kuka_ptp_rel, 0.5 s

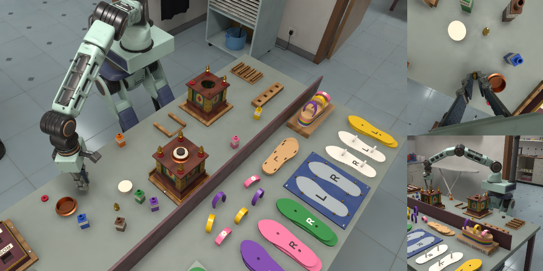R joints 45 63 -22 59 23 62 -112, 396 -542 852, 1 0 -100, 71 -71 1, 14. Torso joints 354. Base. Camera 1030 -713 1746, -41 52 -75, 73 68 6

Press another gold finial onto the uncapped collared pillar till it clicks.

PTP_REL {A1 -7.78, A2 -15.94, A3 -3.05, A4 17.18, A5 -1.80, A6 -0.49, A7 1.17}
GRIP(0.0)
